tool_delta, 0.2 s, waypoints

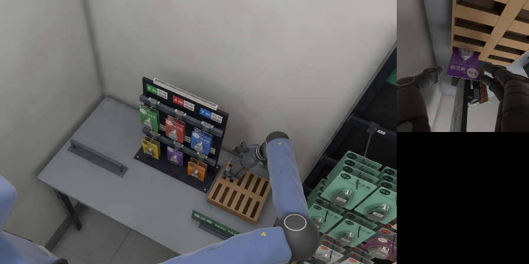R 256 1406 813, -49 84 23, -32 7 -95, 87, tips 0 -56 176, 15 54 178, -15 54 178. Base. Camera 1533, 6 82 56, 100 -8 0

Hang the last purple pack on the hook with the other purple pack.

R504502508500501500501t500500500i500500500m500500500 B500500500
